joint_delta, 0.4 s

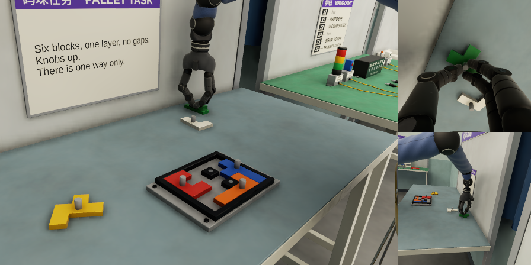R joints 117 39 -128 101 -67 16 -44, 791 -295 35, 1 0 -100, -98 -22 -1, 1, tips 0 -14 176, 15 15 178, -15 6 176. Torso joints 602. Camera 276 710 426, 40 -82 -41, -88 -47 7

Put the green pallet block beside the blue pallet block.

R503501501500498502499499t500506498i500492497m500500500
